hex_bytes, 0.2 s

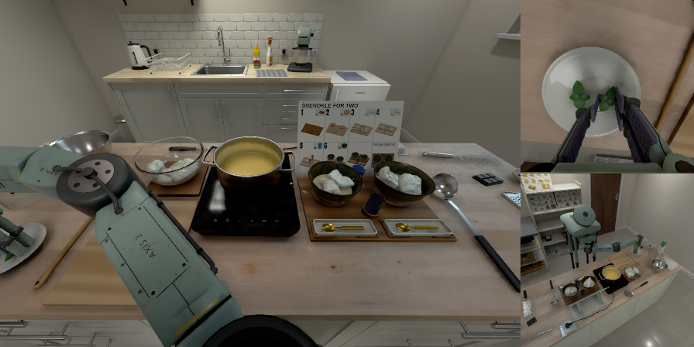R -601 430 239, 5 100 0, 98 -5 19, 26. Base. Head 0 40. Camera 459, 0 64 77, 100 0 0

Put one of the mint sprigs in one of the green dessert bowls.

7FF7FF77B800800800CD8800800800800800
